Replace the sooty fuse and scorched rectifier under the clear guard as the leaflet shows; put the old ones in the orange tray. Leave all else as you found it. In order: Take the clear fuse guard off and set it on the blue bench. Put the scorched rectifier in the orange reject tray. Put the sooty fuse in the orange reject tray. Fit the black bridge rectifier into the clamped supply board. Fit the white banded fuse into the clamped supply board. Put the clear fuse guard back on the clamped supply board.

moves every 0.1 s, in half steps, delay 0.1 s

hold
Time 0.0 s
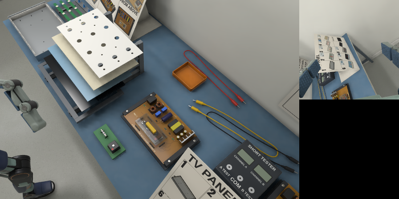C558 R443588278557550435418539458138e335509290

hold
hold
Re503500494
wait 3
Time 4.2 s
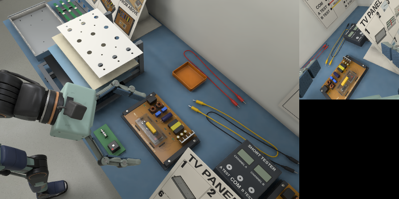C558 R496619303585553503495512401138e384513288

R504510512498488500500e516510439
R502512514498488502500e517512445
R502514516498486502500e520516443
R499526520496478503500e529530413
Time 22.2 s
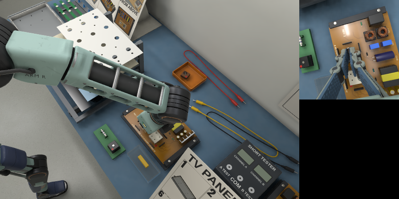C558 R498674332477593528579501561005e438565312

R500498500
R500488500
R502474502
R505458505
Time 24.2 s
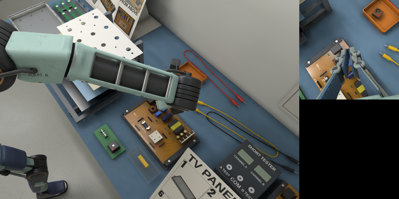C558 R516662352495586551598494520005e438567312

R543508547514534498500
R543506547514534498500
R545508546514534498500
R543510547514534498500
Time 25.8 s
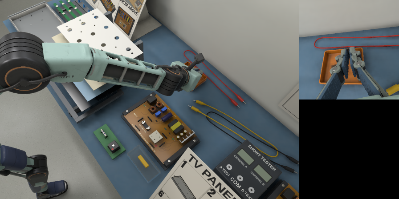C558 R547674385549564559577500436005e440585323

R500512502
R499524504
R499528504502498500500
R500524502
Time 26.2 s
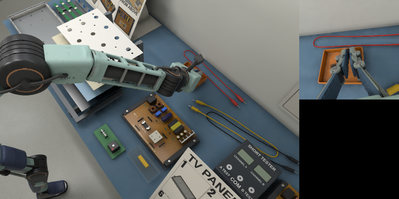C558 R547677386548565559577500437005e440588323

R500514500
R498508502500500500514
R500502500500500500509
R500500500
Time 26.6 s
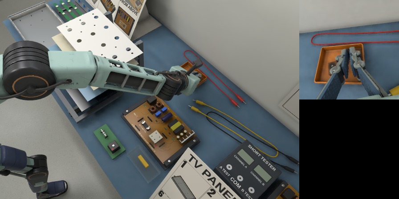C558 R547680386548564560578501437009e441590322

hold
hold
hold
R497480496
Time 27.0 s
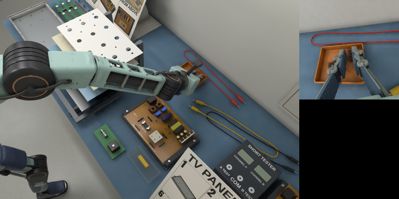C558 R547680386548564560578501437015e441590322

R492458489
R480438472500502500500e493418477
R466434456e487398461
R453438440498504500500e481392450
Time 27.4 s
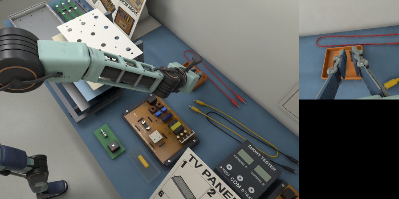C558 R543668380549564559577500436015e439574317

R444452431498506500525
R434470428500506502500
R428484429500504502500
R424494430500504502500
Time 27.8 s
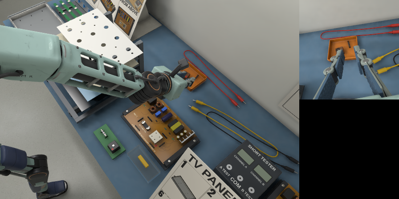C558 R529661365552564557574500432039e434554304

R420502432500504502500
R420506432498506502500
R422506430498506502500
R420506432500504500500
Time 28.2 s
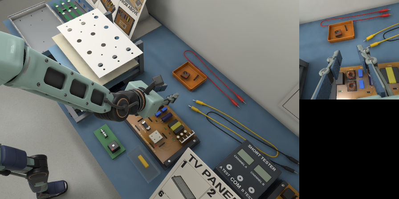C558 R512661350554564554570500429040e426543300

R422506430500506500500
R422506432500506502500
R422506432498506502500
R422506430498506502500
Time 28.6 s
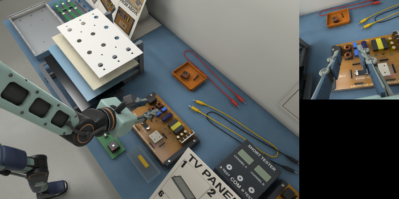C558 R495662335557564551567500426040e420536297

R424504432500506500500
R424506430500506500500
R424510432500506502500e493490491
R431524439500504502500e513510506
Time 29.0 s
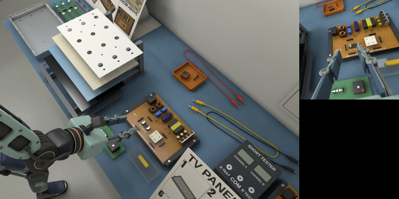C558 R478662320559564548563500423040e417532294

R443542449500504500500e536534523
R465548468e543548534
R486540488e535544536
R498524498e519526524
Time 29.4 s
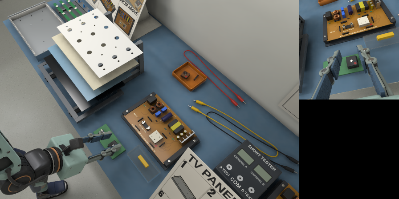C558 R469671313560564548562500422040e424540300

Re507508509
hold
hold
R498512502
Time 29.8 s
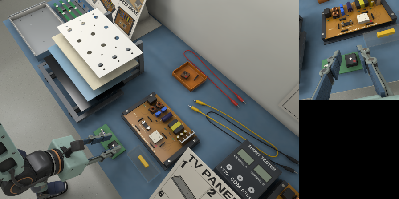C558 R470672313560564548562500422040e425542301

R498522502e517522520
R498524502e518526528
R498520502e513524524
R500512500e509516521
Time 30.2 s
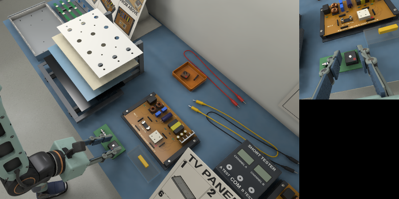C558 R469676314560564548562500422040e429547305

R500506500e505510520
R500502500
hold
hold
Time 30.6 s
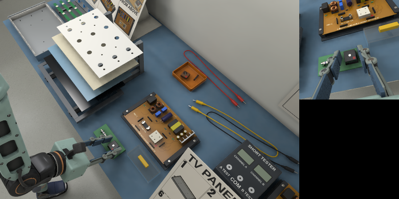C558 R469677314560564548562500422040e429549307

R500500500500500502475
hold
hold
hold
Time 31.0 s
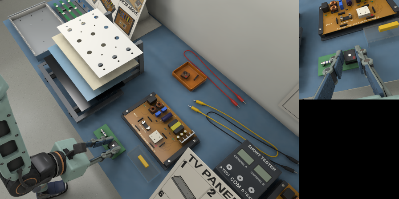C558 R469677314559565548562501422028e429548307

hold
hold
hold
hold
R500486500e490492517
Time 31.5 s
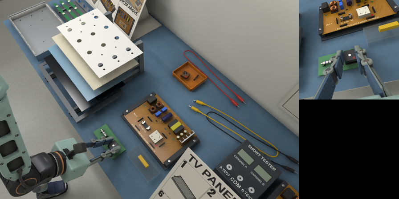C558 R469677314559565548562501422027e429548307

R500470500e478478529
R506452501e462456519
R519442504e452444505
R554460511e468462500
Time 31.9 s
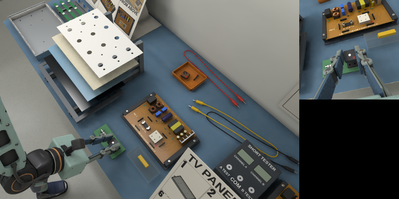C558 R471668314559565547562501421027e422540311

R587486518e497496505
R604500520e511512509
R602502520498502498500e515518508
R595502519e517522508
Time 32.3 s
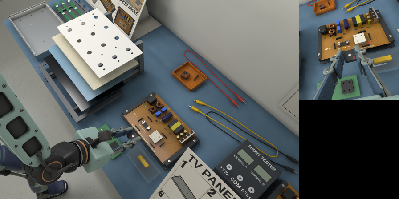C558 R491666318559565547562500422027e423541312

R583504517
R554516511
R527524504
R508518501
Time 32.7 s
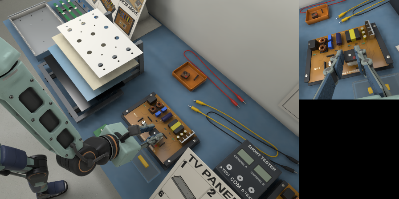C558 R504669321560565547562500421027e427547313

hold
hold
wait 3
R500502498
R500506498502500500500
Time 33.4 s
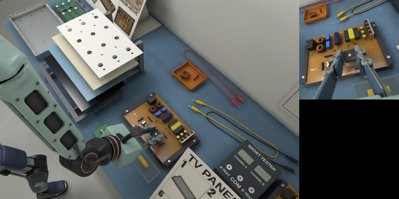C558 R504670321560565547562499421027e427548313

R500508498
R500508500
R500510500
R500510500
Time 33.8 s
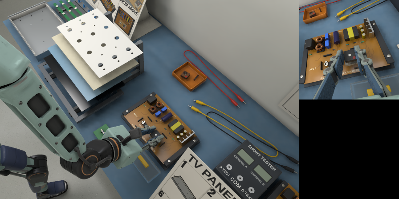C558 R504672320560564547562500421027e429549313

R500510500
R500512500
R500512500
hold
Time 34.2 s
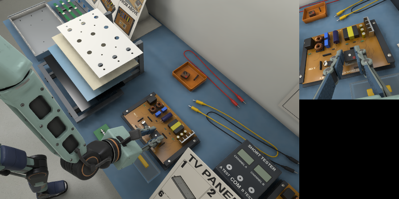C558 R504672320561564548562500421027e429550313

hold
R500504500
R500498500
R500496500
hold
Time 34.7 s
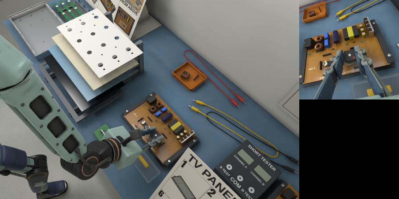C558 R504672320560564547562500421027e429550313

hold
R500496500498500500515
R500496500498500500512
hold
R498502500
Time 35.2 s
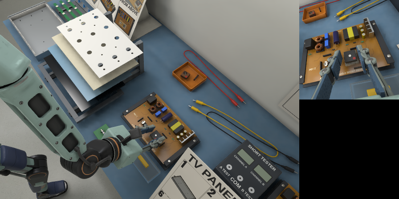C558 R504672320560565547562500421039e429549313

R498490500
R498468500
R492456501498494500500
R480456505496482501500
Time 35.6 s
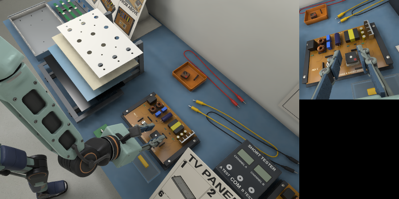C558 R503666321560565547563499422039e425544312

R471470506492474501485
R464486505488468502500
R461498507488466502500
R461500507488464502500
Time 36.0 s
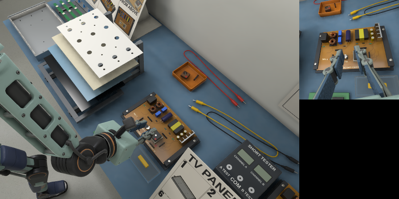C558 R496662322548569554578494438024e422540311

R458502506488464502500
R458502506488464502500
R459502508488464504500
R461502507488464504500
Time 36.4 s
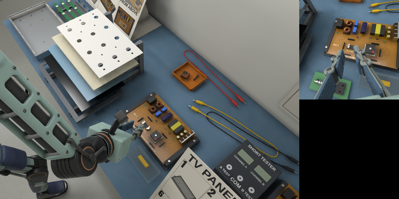C558 R487662323531575558592491462024e421539311

R459500508488464502500
R459500508488464502500
R459502508488466502500
R458502506488464502500
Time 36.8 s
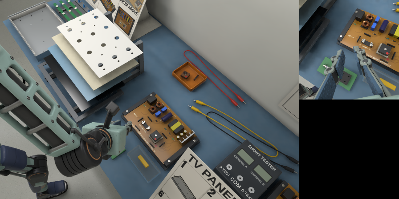C558 R478662325515581557599490488024e419538313

R458502506488464504500
R460502505488464504500e493502523
R463506507488464502500e493504525
R464510505488466502500e495506523
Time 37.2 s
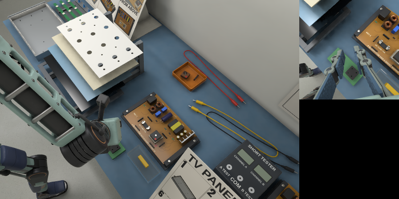C558 R469663326499586551598491516024e417538317

R468514504488466502500
R474518504488464502500
R480522503488464502500
R484526502488464502500
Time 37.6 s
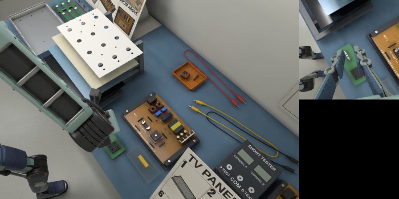C558 R464667327486590541591495542024e418540322

R488528502488466502500
R494530501490470501500
R496524501492478501500
R500512498496490501500
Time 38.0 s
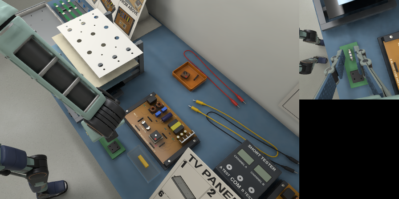C558 R462673327477592530579500561024e420545326

hold
R500500500
hold
hold
R500510500
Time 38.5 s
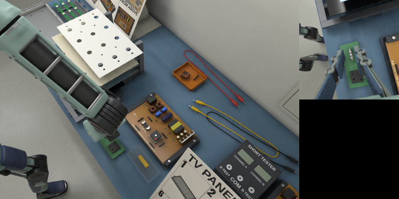C558 R462673327476593529579500562024e420545326

R500520500
R500524502
R502520500
R502512500
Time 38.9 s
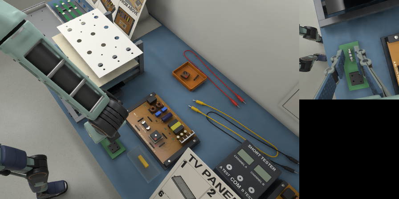C558 R462677327476593530579500562024e422548327

hold
R498502500498500500500
R498500500498500500476
hold
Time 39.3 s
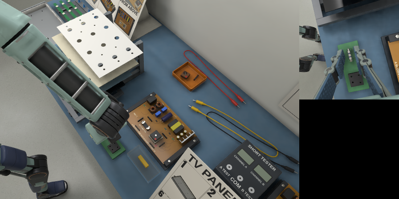C558 R462678327476593529579501562024e422549327

hold
hold
hold
hold
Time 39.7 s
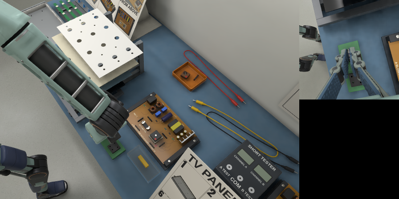C558 R462678327476593529579501562005e422549327

hold
hold
R500484500
R504466499
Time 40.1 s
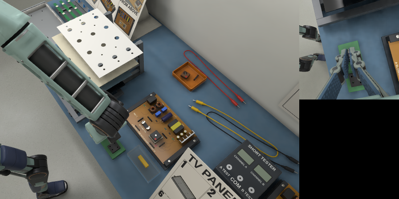C558 R462677327476593529579501562005e422548327

R518450502
R541446506
R570466511e517522504
R595490515500500500500
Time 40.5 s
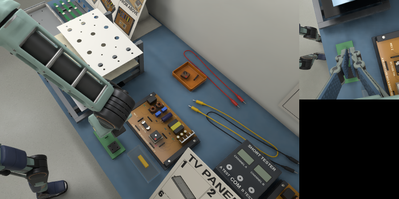C558 R468667328477593529579501562005e420545326

R607504516
R605506514
R591508514
R570514513
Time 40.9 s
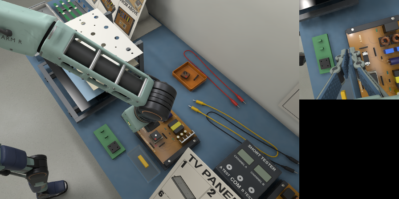C558 R492667331475593528578502562005e432562324

R542522508
R519526504
R506520499
hold
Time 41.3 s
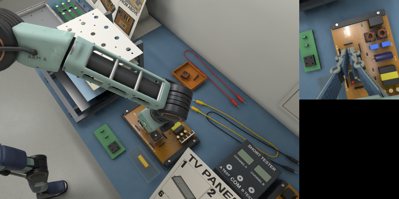C558 R498672332476593528579501562005e436569322

hold
hold
R498500502
R498502502500500498500
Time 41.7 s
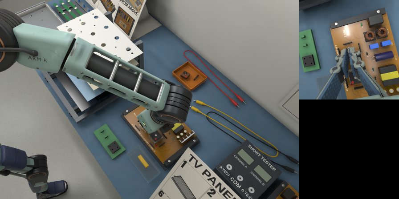C558 R498672332477593529579501562005e436569322

R500506502
R500508500
R500508500
R500508500
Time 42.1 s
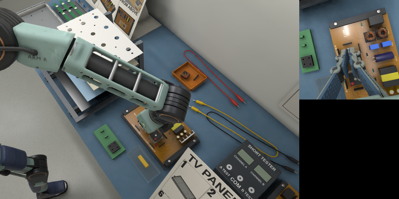C558 R498673333477593528579500562005e436569323

R500508500
R500508500
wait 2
R500502500
R500498500
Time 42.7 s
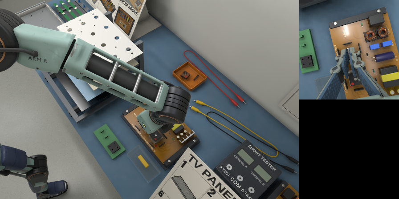C558 R498674332478593529579500562005e436569322

R500496502
hold
hold
R500496500500500500514
R500496500500500500511
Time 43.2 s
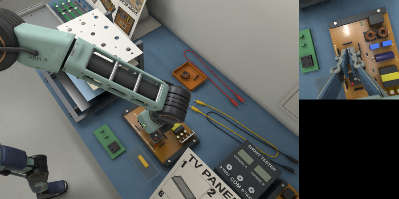C558 R498673332478593528579500562005e435569323

R500498500
hold
R500490498
R500468498
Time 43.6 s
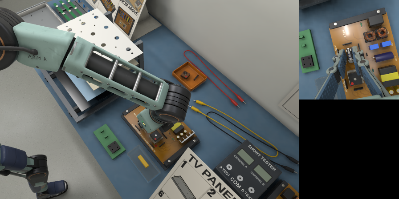C558 R498673333477593528579500562017e435568323

R499454492502506500500
R496456484506516499500
R495470476508524501540
R496484474510530501540
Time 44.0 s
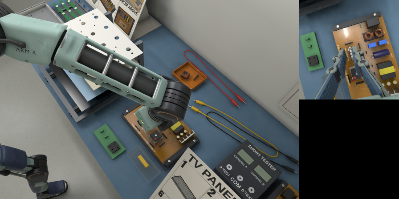C558 R497664330481593532583498555017e433560320

R498492474512534498540
R496494472514536498535
R496496470512536498500
R496498468512534498500
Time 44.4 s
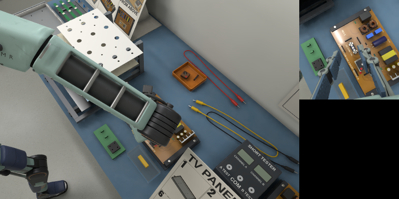C558 R497662324492589545595493531058e431553315

R496498470512534498500e491478481
R496498468512534498500
R496498468512534498500
R496498468512536498500
